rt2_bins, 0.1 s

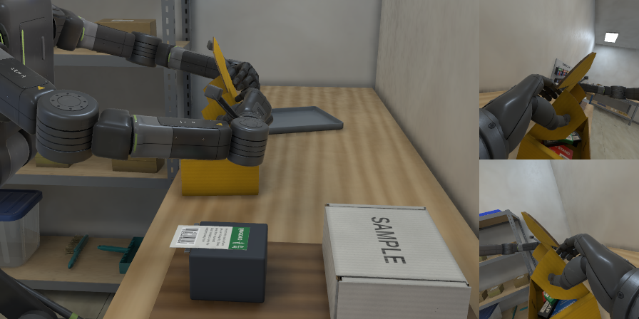R 534 -108 1007, -49 81 -31, 64 58 51, 46, tips 16 16 124, 21 77 125, 5 77 125, -13 78 121, -27 80 109. L 516 110 1009, -36 -88 -32, -72 47 -51, 47, tips 16 -16 124, 21 -78 126, 4 -77 125, -12 -77 122, -27 -80 109. Base. Camera 590 -1313 1302, -3 95 -32, 100 3 1

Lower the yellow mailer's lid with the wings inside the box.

0 122 127 122 125 118 132 135 128 128 128 128 128 128 128 128 128 128 128 128 128 128 128 122 128 122 133 118 122 137 128 128 128 128 128 128 128 128 128 128 128 128 128 128 128 128 128 128
